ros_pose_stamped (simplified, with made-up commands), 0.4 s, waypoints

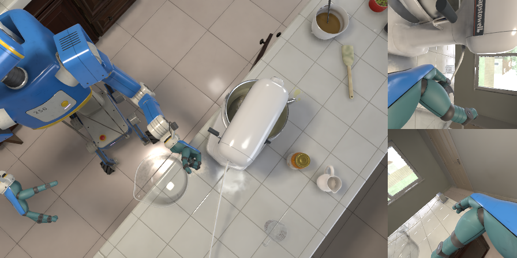R 477 -113 327, 49 77 -40, 77 -60 -21, 96, tips 15 -12 123, 21 106 124, 4 106 125. L 670 322 242, 89 -30 35, -46 -62 64, 22, tips 32 0 122, 16 -35 62, 6 -40 63. Base. Camera 664 318 1229, -13 9 -99, 57 82 0
right_pose: {position: {x: 0.4767, y: -0.1128, z: 0.3274}, orientation: {x: -0.774, y: -0.315, z: -0.448, w: 0.317}}
right_gripper: {position: 0.0960}
right_thumb: {thumb_x: 0.0150, thumb_y: -0.0120, thumb_z: 0.1231}
right_index: {index_x: 0.0212, index_y: 0.1056, index_z: 0.1242}
right_middle: {middle_x: 0.0040, middle_y: 0.1063, middle_z: 0.1253}
left_pose: {position: {x: 0.6705, y: 0.3219, z: 0.2416}, orientation: {x: 0.559, y: 0.118, z: 0.704, w: 0.421}}
left_gripper: {position: 0.0224}
left_thumb: {thumb_x: 0.0318, thumb_y: -0.0001, thumb_z: 0.1224}
left_index: {index_x: 0.0162, index_y: -0.0350, index_z: 0.0621}
left_middle: {middle_x: 0.0059, middle_y: -0.0400, middle_z: 0.0635}
base: {forward: 0.0000, left: 0.0000, turn_left: 0.000}

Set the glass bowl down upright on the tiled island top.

right_pose: {position: {x: 0.4757, y: -0.1130, z: 0.3278}, orientation: {x: -0.774, y: -0.316, z: -0.449, w: 0.317}}
left_pose: {position: {x: 0.7756, y: 0.2991, z: 0.1594}, orientation: {x: 0.561, y: 0.081, z: 0.664, w: 0.488}}
left_gripper: {position: 0.0263}
left_thumb: {thumb_x: 0.0205, thumb_y: 0.0016, thumb_z: 0.1228}
left_index: {index_x: 0.0204, index_y: -0.0410, index_z: 0.0621}
left_middle: {middle_x: 0.0073, middle_y: -0.0383, middle_z: 0.0597}
base: {forward: 0.0000, left: 0.0001, turn_left: 0.000}
